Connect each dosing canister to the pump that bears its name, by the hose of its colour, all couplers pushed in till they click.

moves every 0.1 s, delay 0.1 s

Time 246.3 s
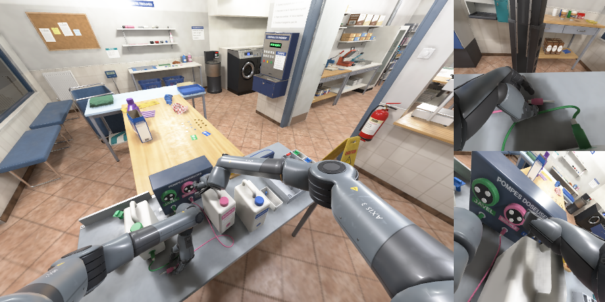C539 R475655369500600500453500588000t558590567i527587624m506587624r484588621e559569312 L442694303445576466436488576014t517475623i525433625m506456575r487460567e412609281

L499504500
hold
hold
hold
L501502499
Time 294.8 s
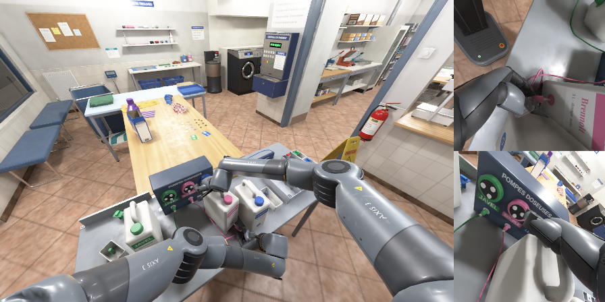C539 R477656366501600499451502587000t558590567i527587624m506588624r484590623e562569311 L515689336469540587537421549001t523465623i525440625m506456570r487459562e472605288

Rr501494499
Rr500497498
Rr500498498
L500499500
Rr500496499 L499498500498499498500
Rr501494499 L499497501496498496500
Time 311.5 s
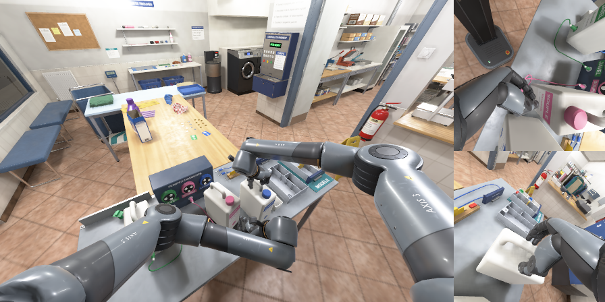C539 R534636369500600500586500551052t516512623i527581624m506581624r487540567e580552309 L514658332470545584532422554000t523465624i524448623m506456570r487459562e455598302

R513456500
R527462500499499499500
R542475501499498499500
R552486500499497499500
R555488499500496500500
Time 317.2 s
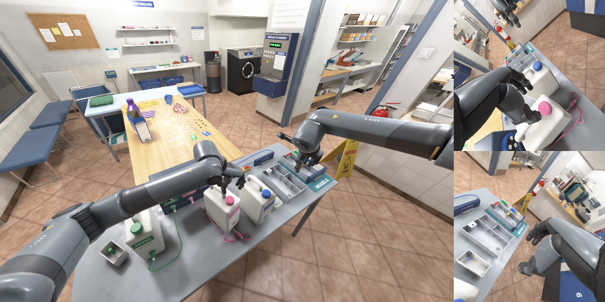C539 R577609368500600500582500558052t516512623i527581624m506581624r487540567e609537285 L502623352494600496416492446052t517488624i527420625m506419625r487460566e408591298

L478503516503485497500
L485509510502491498500
L492510506501495499500
hold
hold
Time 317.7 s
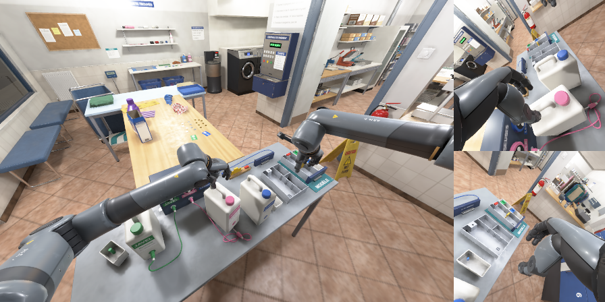C539 R577609368500600500582500558052t516512623i527581624m506581624r487540567e609537285 L491625360500600500433500426052t517488624i527420625m506419625r487460566e402594291

L500500499
hold
hold
L500510500
L500522500
L500529500
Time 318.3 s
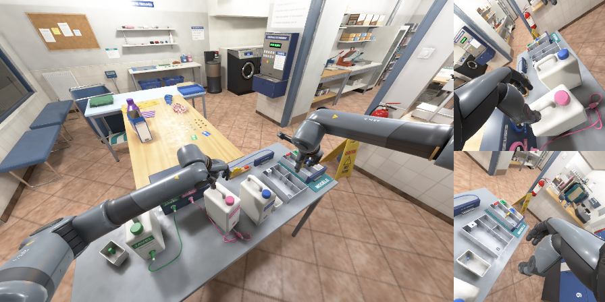C539 R577609368500600500582500558052t516512623i527581624m506581624r487540567e609537285 L491628360500600500432500426052t517488624i527420625m506419625r487460566e402595290

L500531499
L500526500
L500520499
L500510500
L500503500
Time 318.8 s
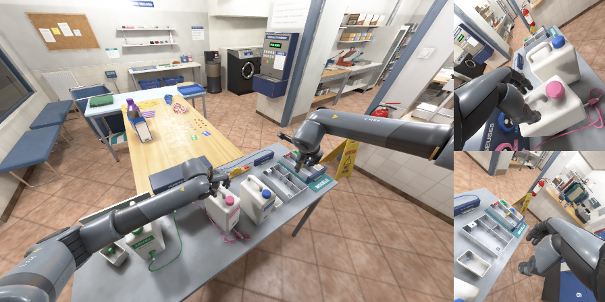C539 R577609368500600500582500558052t516512623i527581624m506581624r487540567e609537285 L491642360500600500432500426052t517488624i527420625m506419625r487460566e404599287

hold
hold
Lt500495500i500505500m500505500
hold
Lt500495500i500505500m500505500
Lt500496500i499506500m500505500
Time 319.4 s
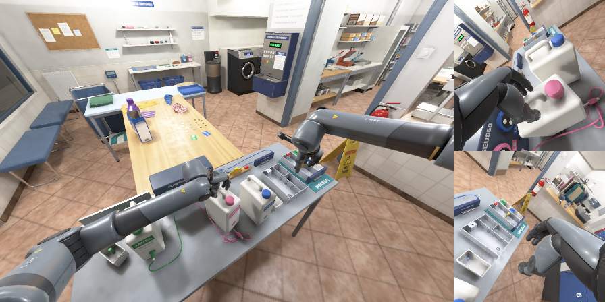C539 R577609368500600500582500558052t516512623i527581624m506581624r487540567e609537285 L491642360500600500432500426044t517484624i526424625m506423625r487460566e404599287

Lt500496500i499506500m500505500
Lt500496500i499506500m500505500
Lt500496500i499506500m500505500
Lt500495500i499506500m500505500
Lt500495500i499506500m500505500
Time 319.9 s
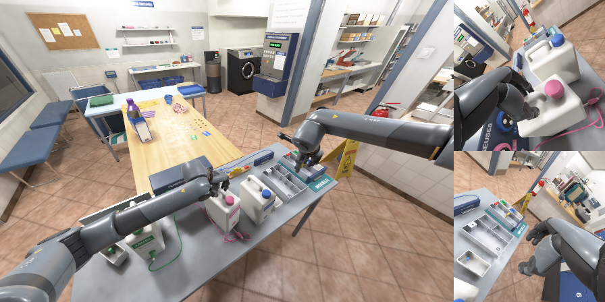C539 R577609368500600500582500558052t516512623i527581624m506581624r487540567e609537285 L491642360500600500432500426029t517478624i525434625m506432625r487460566e404599287

Lt500495500i499506500m500505500
Lt500495500i499506500m500505500
Lt500495500i499507500m500505500
Lt500494500i499507500m500505500
Lt500494500i499507500m500505500
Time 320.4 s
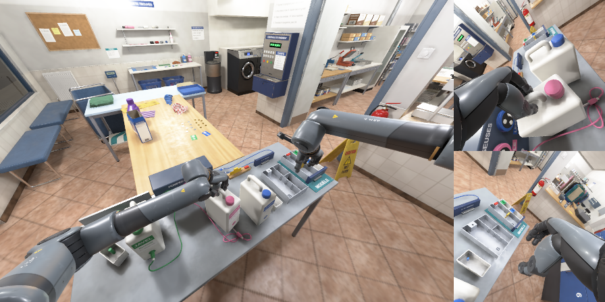C539 R577609368500600500582500558052t516512623i527581624m506581624r487540567e609537285 L491642360500600500432500426012t517470624i524443625m506439625r487460566e404599287

Lt500494500i500503499m500505500
Lt500494500m500505500
Lt500499500m500505500
Lt500496499i500504499m500501500
Lt502479492i499513495m500508495r500500499
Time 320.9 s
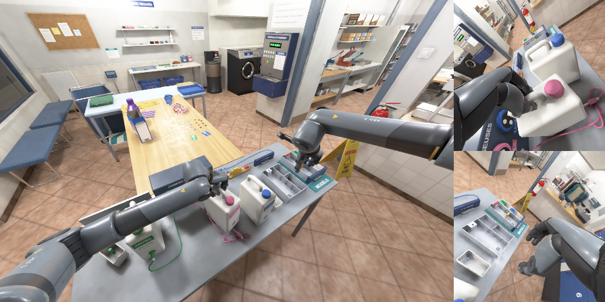C539 R577609368500600500582500558052t516512623i527581624m506581624r487540567e609537285 L491642360500600500432500426006t517466625i524444625m506445625r487460566e404599287

Lt505462481i498522490m500516490r500500497
Lt508453470i498528485m500521485
Lt508456472m500519488r500500497
L501496501501500500500t508458473m500517489r500500497
Lt508459474r500500497
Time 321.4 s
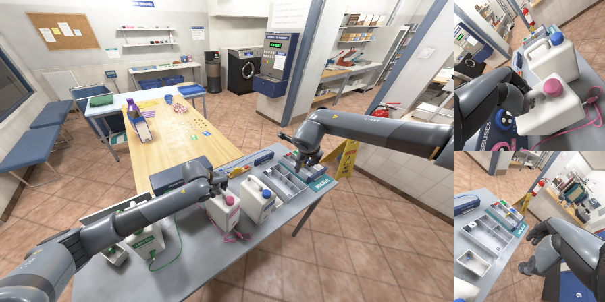C539 R577609368501600500582500558052t516512623i527581624m506581624r487540567e609537285 L491643359500600499433499426000t516460622i524447624m506450622r487460563e404600287

Lr500500497
hold
Lr500499497
L502493501
L502489501
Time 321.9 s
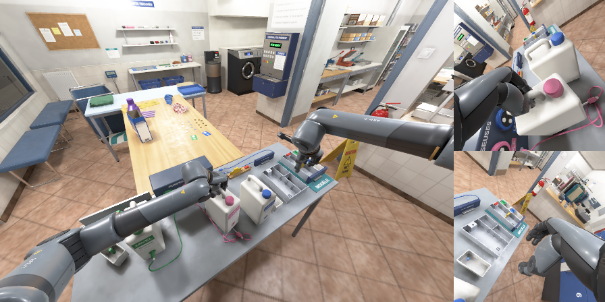C539 R577609368501600500582500558052t516512623i527581624m506581624r487540567e609537285 L491643359500600499433499426000t516460622i524447624m506450622r487459558e404600287

L502483502m500516489r500499499
L503475502
L503466502t508459473i498525487m500517488r500499499
L502458500
L500446497
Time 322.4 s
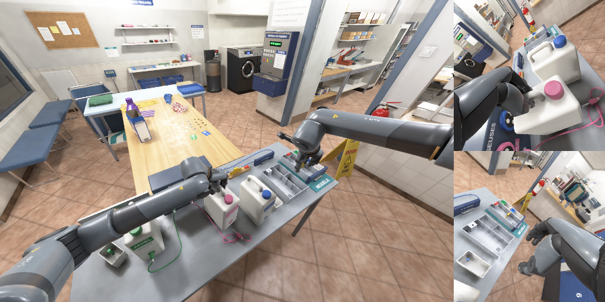C539 R577610368500600499582500558052t516512623i527581624m506581624r487540567e609536283 L490636359499600499433499426000t515459622i524446624m506449623r487458557e403597286

L499446495
L494455492501502499500
L484471485500505500500
L476479481501507500500
L472485479501507500500e472488479
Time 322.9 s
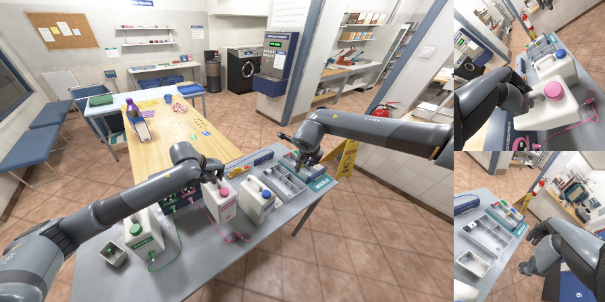C539 R577610368500600499582500558052t516512623i527581624m506581624r487540567e608537283 L484622355500600499428499431000t514459621i524446624m506448623r486458557e395591285

L470488478501507500500e472486477
L472488477501508500500e474484477
L474488477501508500500e475482476
L475489477501508500500e477479476
L476490478501508500500e479478475
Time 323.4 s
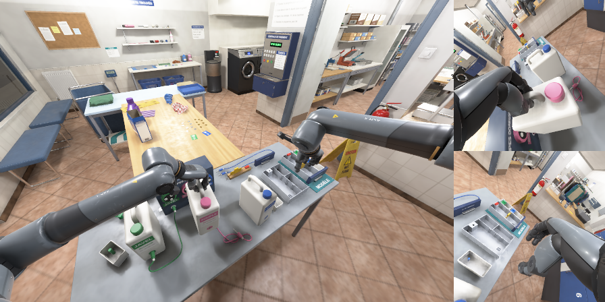C539 R577609368501600499582500558052t516512623i527581624m506581624r487540567e610536284 L471622345500600500419500441000t514459621i524446624m506448623r486458557e385585275

L477491480501507500500e482478477
L481497484500505500500e487484482
L487505490500503500500e493493488
L494508495e498499494
L500507498e500502497
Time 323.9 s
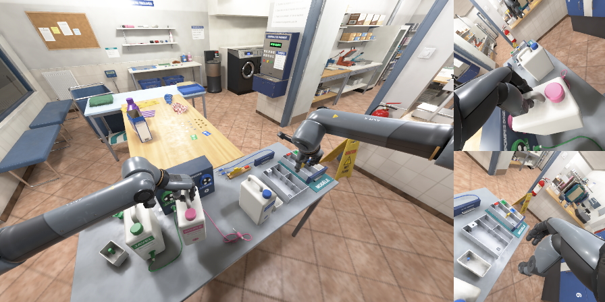C539 R578609368501600500582500558052t516512623i527581624m506581624r487540567e610537284 L460628338500600499414499449000t514459621i524446624m506448623r486458557e377579263

L503504498e501503499
L503500498e501502500
L502496497e500500500
Le499496501
L500489496
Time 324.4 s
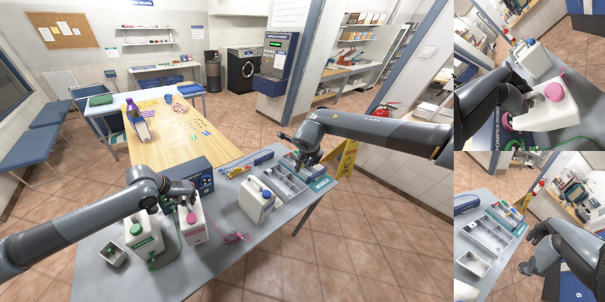C539 R577610368500600499582500558052t516512623i527581624m506581624r487540567e609537284 L460634338500600499414499449000t514459621i524446624m506448623r486458557e377581262

hold
hold
hold
L502494498
L502500498
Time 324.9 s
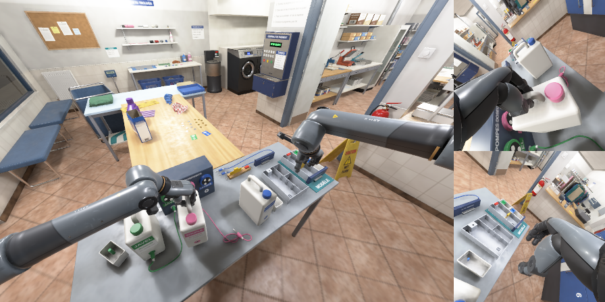C539 R577610368501600500582500558052t516512623i527581624m506581624r487540567e609537284 L460634338500600499414500449000t514459621i524446624m506448623r486458557e378581262

L501502497
L501500497
L501498497
L501497497
L502497498
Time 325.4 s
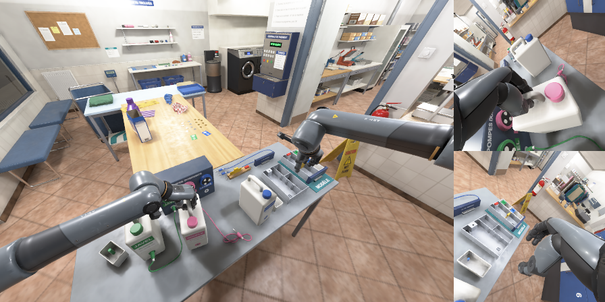C539 R577610368501600500582500558052t516512623i527581624m506581624r487540567e610537284 L460641338500600499414499449000t514459621i524446624m506448623r486458557e379584261

L502497498
L502498497
L501500496
hold
hold
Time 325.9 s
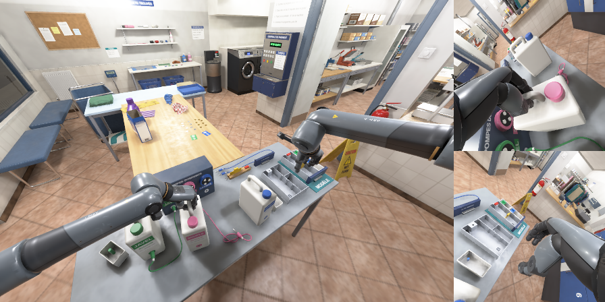C539 R577610368501600500582500558052t516512623i527581624m506581624r487540567e609537284 L460643339500600500414500449000t513459621i524447624m506448623r486458557e379585262

L501496495
hold
L501505495t508468483i498519491m500514491
L501503495t503489496i499507498m500505498
L500499495t500501500i500499500m500499500
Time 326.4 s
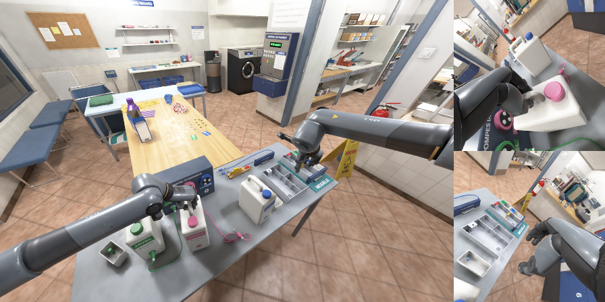C539 R577609368501600500582500558052t516512623i527581624m506581624r487540567e609537285 L460644340501600501414501449000t513459621i524447624m506448623r486458557e380586262

L500499496t500501500i500499500m500499500
Lt500501500i500499500m500498500
Lt500501500i500498500m500498500
Lt501505500i501493500m500493500r500501502
Lt503513501i501486499m500486500r500501505
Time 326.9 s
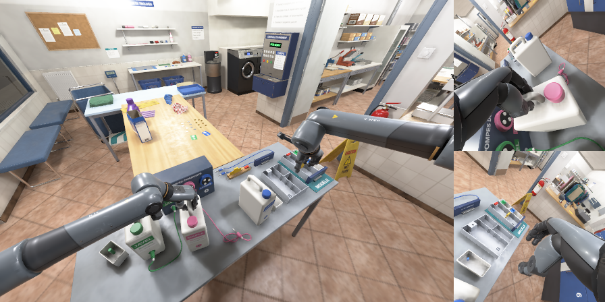C539 R577609368500600500582500558052t516512623i527581624m506581624r487540567e609537285 L460643340500600501414500449004t513463622i524442625m506443624r487458557e379586263

Lt504519501i502479498m500479499r500502506
Lt503520501i502480499m500480500r500501506
Li501487501m500487501r500501505
Li500495501
Lr500500502
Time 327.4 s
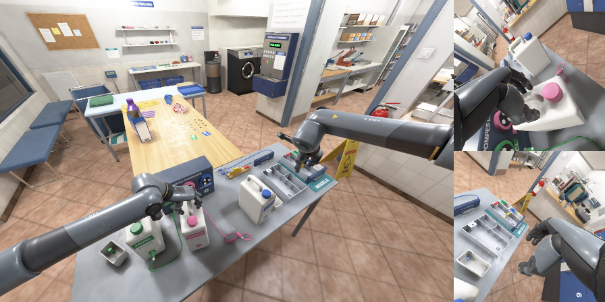C539 R577609368500600500582500558052t516512623i527581624m506581624r487540567e609537285 L460643339500600500414500449050t516485623i527419624m506420624r487460565e379586263

L499500499
hold
hold
L500500500
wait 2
R500487498 L500487500
R500473497 L500472500
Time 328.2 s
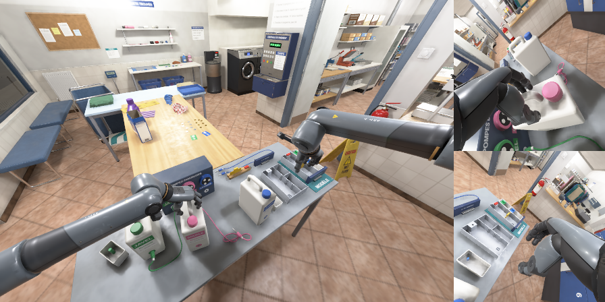C539 R577609368501600500582500558052t516512623i527581624m506581624r487540567e609536284 L459643339500600500414500449052t516487623i527419624m506419625r487460566e378584263

R500462495500499500500 L500460499
R501455493 L501455499500502500500
R502448490 L506462501497511501500
R504446487 L512472504494520501500
R505450488 L516486507493526502500
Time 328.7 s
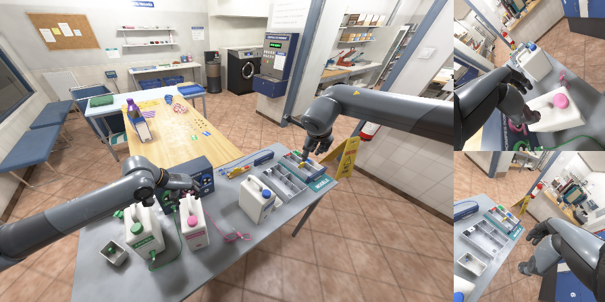C539 R578588365500600500581500559052t516512623i527581624m506581624r487540567e611530279 L460624340499600499410499455052t516487623i527419624m506419625r487460566e377577267

R505457491 L518496507493529503500
R504465493 L517501506494530503500
R502474494 L516500504494530503500
R501484496 L514498503495530504500
L513496502496530505500
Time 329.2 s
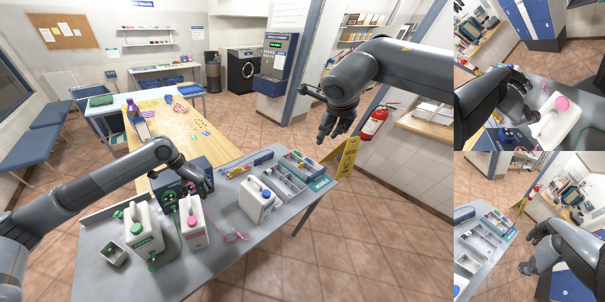C539 R580565359500600500581500559052t516512623i527581624m506581624r487540567e613524272 L470621342489599488401491514052t516487623i527419624m506419625r487460566e393580292

L512494501496530505500
L511492502497530505500
L510491502498529505500
L509490501498530505500e526478526
L508490500498530506500e524466526
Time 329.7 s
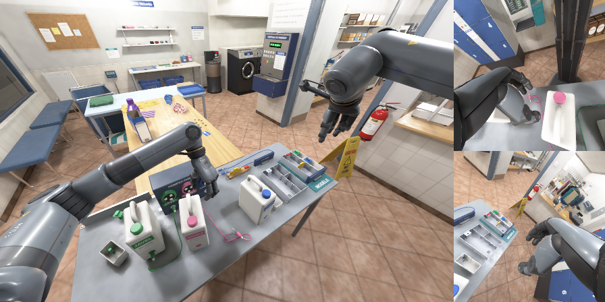C539 R580565359500600500581500559052t516512623i527581624m506581624r487540567e613524272 L475617343474596493427485566052t516487623i527419624m506419625r487460566e409574307

L507489500498530506500e522461522
L507490501499530505500e524463519
L506490502499529505500e525463516
L506491501500529506500e523462512
Re500500500 L505490501501530506500e523463509
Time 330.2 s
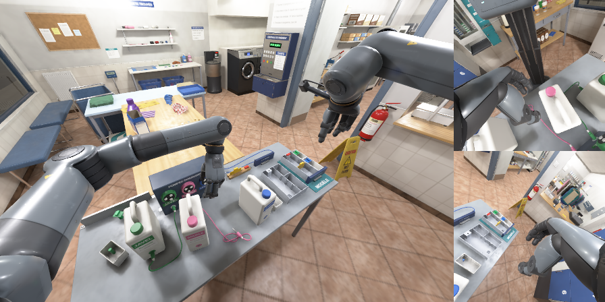C539 R580565359501600500581500559052t516512623i527581624m506581624r487540567e613524272 L478611344464593509476482595052t516487623i527419624m506419625r487460566e422553317

L504490501501530506500e523465506
L504491501501530506500e523463503
L503492501502530505500e521461500
L503491501503530505500e518461496
L502491501503530505500e517463494
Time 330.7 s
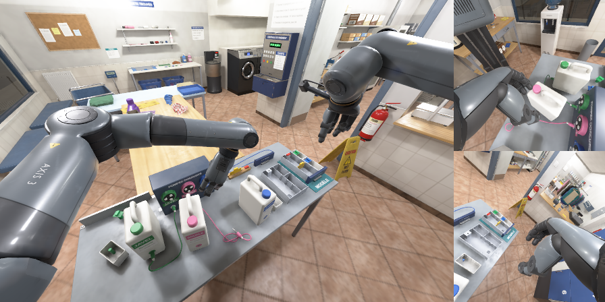C539 R580565359500600500581500559052t516512623i527581624m506581624r487540567e613524272 L480607346465589530529480593052t516487623i527419624m506419625r487460566e432537319

L501492502504530505500e510473494
L501492503504529504500e501484495
L501493503504529504500e494488495
L500492504505530503500e491489495
L499493504506529503500e487489494
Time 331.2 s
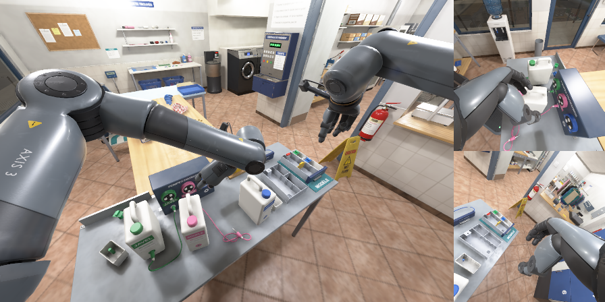C539 R580565359500600500581500559052t516512623i527581624m506581624r487540567e613524272 L482602348484583554580479556052t516487623i527419624m506419625r487460566e434522315

L500493504506527502500e486490493
L500494503505523502500
L500495503504519501500
L500497502503515500500
L500498501502508500500
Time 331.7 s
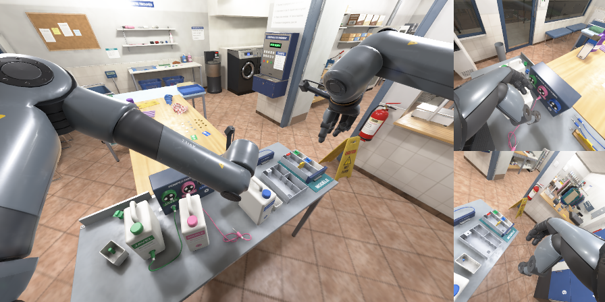C539 R580565359500600500581500559052t516512623i527581624m506581624r487540567e613524273 L483599351507578563596478516052t516487623i527419624m506419625r487460566e428519312

hold
L500500500500500500500
hold
hold
L500500500
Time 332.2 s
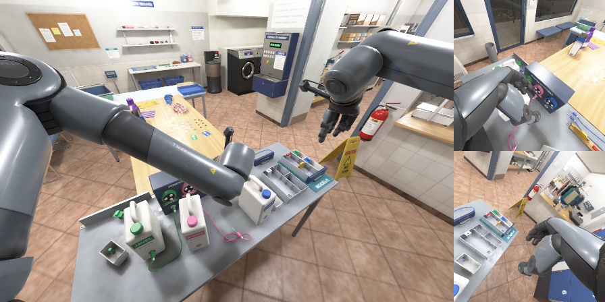C539 R580565359500600500581500559052t516512623i527581624m506581624r487540567e613524272 L483598351512577563597478509052t516487623i527419624m506419625r487460566e426518311

B500500498
B500500492
B500500482
B500500471
L503500499 B500500462
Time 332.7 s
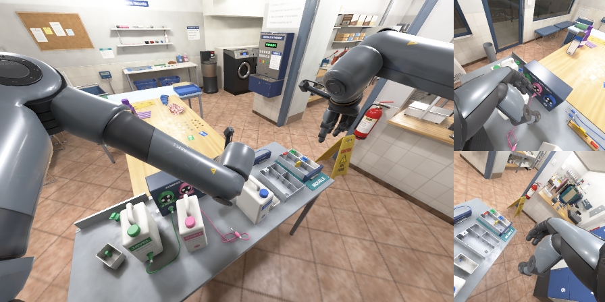C539 R580565359501600500581500559052t516512623i527581624m506581624r487540567e613524274 L483598351512577563597478509052t516487623i527419624m506419625r487460566e425518311

R503500498 B500500455
R503500498 B500500448
B500500441
L500499500 B500500435
B500500429
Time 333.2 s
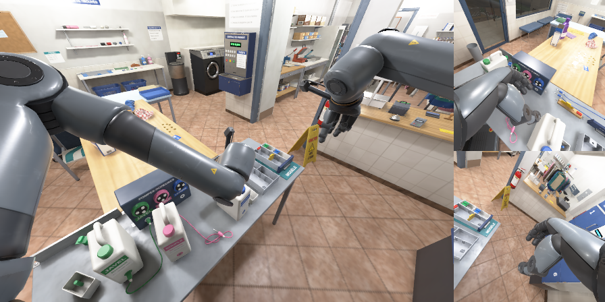C539 R580565359500600500581500559052t516512623i527581624m506581624r487540567e613524272 L484598351511577563597478509052t516487623i527419624m506419625r487460566e426518312

L501499499500501500500 B500500425
R502500499 B500500422
B500500420
B500500419
B500500419
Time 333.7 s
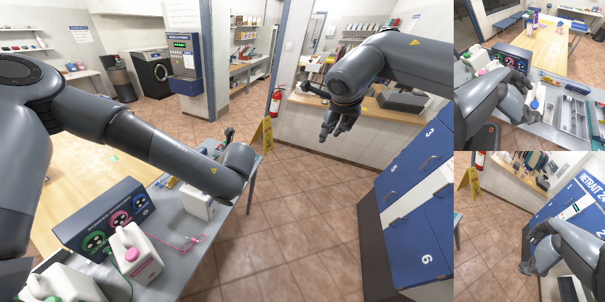C539 R580565359500600500581500559052t516512623i527581624m506581624r487540567e611524275 L484598351512577563597478508052t516487623i527419624m506419625r487460566e423518309

B500500420
B500500422
B500500426
B500500430
B500500436
